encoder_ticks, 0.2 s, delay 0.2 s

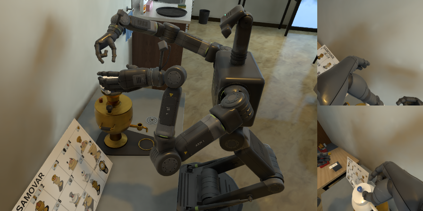R joints 107 19 -79 60 125 -59 26, 579 55 457, -38 66 -65, 87 50 0, 19, tips 15 23 125, 15 71 125, 6 43 74, -10 40 66, -22 39 59. L joints 60 30 0 133 31 -103 103, 491 243 515, 73 -64 -24, -66 -75 -1, 96, tips 15 12 123, 21 -106 124, 4 -106 125, -13 -107 122, -28 -104 102. Torso joints 247. Base. Camera 274 960 921, 6 -80 -60, -99 -12 6
3263,2270,1154,2736,3474,1378,2345,19,15,23,125,15,71,125,6,43,74,-10,40,66,-22,39,59,2734,2394,2043,3561,2405,878,3215,96,15,12,123,21,-106,124,4,-106,125,-13,-107,122,-28,-104,102,247,0,0,2048

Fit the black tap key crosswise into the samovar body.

3272,2263,1168,2688,3482,1339,2321,19,15,23,125,15,71,125,6,43,74,-10,40,66,-21,39,60,2734,2394,2043,3561,2405,878,3215,96,15,12,123,21,-106,124,4,-106,125,-13,-107,122,-28,-104,102,247,0,0,2048
